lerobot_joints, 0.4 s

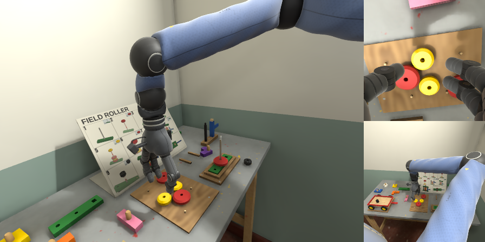R joints 110 -5 -103 103 -71 17 170, 569 265 84, -1 0 -100, 88 47 -1, 59, tips 0 -41 176, 15 40 178, -15 40 177. Torso joints 568. Base. Camera 124 276 423, 93 -19 -32, -22 -97 -7
{"j1.pos": 110.3, "j2.pos": -4.8, "j3.pos": -102.6, "j4.pos": 102.8, "j5.pos": -71.3, "j6.pos": 16.7, "j7.pos": 170.2, "grip.pos": 38, "thumb_x.pos": 0.0, "thumb_y.pos": -41.1, "thumb_z.pos": 176.4, "index_x.pos": 15.2, "index_y.pos": 40.1, "index_z.pos": 177.6, "middle_x.pos": -15.2, "middle_y.pos": 39.8, "middle_z.pos": 177.4, "t1.pos": 568.1, "forward.pos": 0.0, "left.pos": 0.0, "turn_left.pos": 0.0}

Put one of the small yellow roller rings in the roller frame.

{"j1.pos": 107.3, "j2.pos": -5.6, "j3.pos": -104.5, "j4.pos": 103.4, "j5.pos": -70.4, "j6.pos": 12.7, "j7.pos": 171.1, "grip.pos": 33, "thumb_x.pos": 0.0, "thumb_y.pos": -34.4, "thumb_z.pos": 175.3, "index_x.pos": 15.2, "index_y.pos": 35.2, "index_z.pos": 177.7, "middle_x.pos": -15.2, "middle_y.pos": 35.0, "middle_z.pos": 177.4, "t1.pos": 568.2, "forward.pos": 0.0, "left.pos": 0.0, "turn_left.pos": 0.0}
